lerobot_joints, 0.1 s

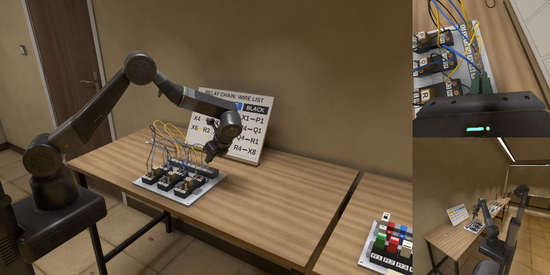R joints 38 60 55 30 84 -127, 551 -318 80, 10 56 -82, 98 -17 0, 5. Torso joints 473. Base. Camera -372 -1022 677, 73 56 -39, 59 -80 -5
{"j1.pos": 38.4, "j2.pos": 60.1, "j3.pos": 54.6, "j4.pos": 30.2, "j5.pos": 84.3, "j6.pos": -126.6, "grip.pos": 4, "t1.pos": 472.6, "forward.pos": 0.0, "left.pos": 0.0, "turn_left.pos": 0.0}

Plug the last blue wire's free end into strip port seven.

{"j1.pos": 38.4, "j2.pos": 60.5, "j3.pos": 54.6, "j4.pos": 30.2, "j5.pos": 84.0, "j6.pos": -126.7, "grip.pos": 0, "t1.pos": 472.6, "forward.pos": 0.0, "left.pos": 0.1, "turn_left.pos": 0.0}
